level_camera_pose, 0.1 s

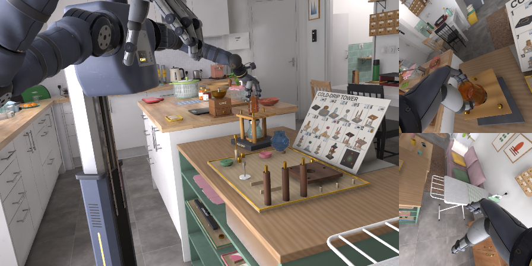R -60 -3 524, 0 100 0, 97 0 -25, 96, tips 15 -12 123, 21 106 124, 4 106 125, -13 107 122, -28 104 102. L 255 250 1655, 0 100 0, -77 0 -64, 45, tips 15 -15 124, 24 -75 125, 6 -75 125, -10 -43 56, -22 -41 51. Base. Camera 496, -2 24 97, 100 9 0
R485499381500600500597500475096t500500500i500500500m500500500r500500500l500500500 L564563664500600500423500436045t500500500i500500500m500500500r500500500l500500500 B500500500

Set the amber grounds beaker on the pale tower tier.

L564564663500600500423500436031t501483497i499510499m500509498
